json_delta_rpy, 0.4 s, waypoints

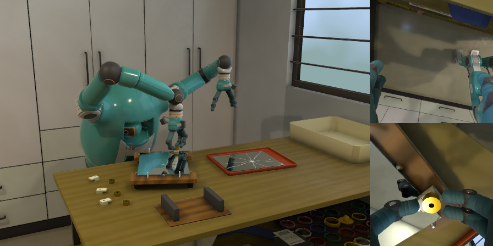R 433 20 64, 1 0 -100, -37 93 0, 28, tips 0 -24 129, 12 21 130, -12 22 131. L 270 450 171, -1 0 -100, 0 -100 0, 126, tips 0 75 145, 12 -74 147, -12 -74 147. Base. Camera 1829 -1001 640, -77 59 -26, 61 79 0

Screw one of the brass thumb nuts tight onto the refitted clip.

{"right": {"position": {"x": -0.2, "y": -0.1, "z": -0.3}, "rotation": {"roll": 0.0, "pitch": 0.0, "yaw": 17.3}, "grip": 0.23, "thumb": {"thumb_x": 0.0, "thumb_y": -1.0, "thumb_z": 0.1}, "index": {"index_x": 0.0, "index_y": 2.0, "index_z": 0.4}, "middle": {"middle_x": 0.0, "middle_y": 0.6, "middle_z": -0.1}}, "left": {"position": {"x": -0.2, "y": -0.2, "z": 0.2}}, "base": {"forward": -0.1, "left": 0.0, "turn_left": 0.0}}
